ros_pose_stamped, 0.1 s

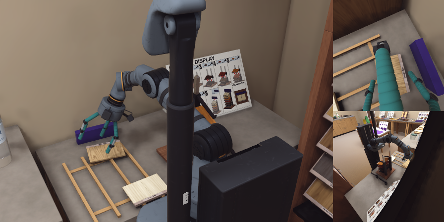R 694 102 73, 8 46 -88, 94 27 23, 128. Base. Camera -566 495 1037, 73 -43 -53, -51 -86 0
pose: {position: {x: 0.6940, y: 0.1017, z: 0.0734}, orientation: {x: -0.566, y: -0.789, z: -0.218, w: 0.102}}
gripper: {position: 0.1280}
base: {forward: 0.0000, left: 0.0000, turn_left: 0.000}

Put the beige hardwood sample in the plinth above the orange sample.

pose: {position: {x: 0.6940, y: 0.1014, z: 0.0742}, orientation: {x: -0.568, y: -0.787, z: -0.219, w: 0.100}}
base: {forward: 0.0000, left: -0.0001, turn_left: 0.000}
